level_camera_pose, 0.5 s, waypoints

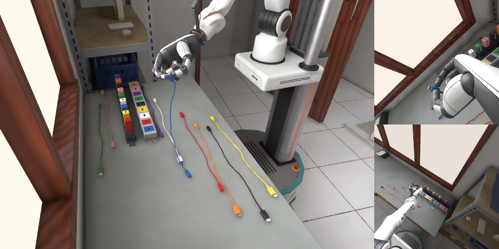R -56 379 751, -6 35 -93, -91 37 20, 1, tips 23 49 156, 26 80 158, 9 64 89, -14 61 79, -31 60 72. Base. Camera 651, 0 61 80, 100 0 0
R486595438494535407409537520001t500500500i500500500m500500500r500500500l500500500 B500500500

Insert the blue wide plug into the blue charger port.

R485593437479518404425560528000t504515492i503486492l501500501
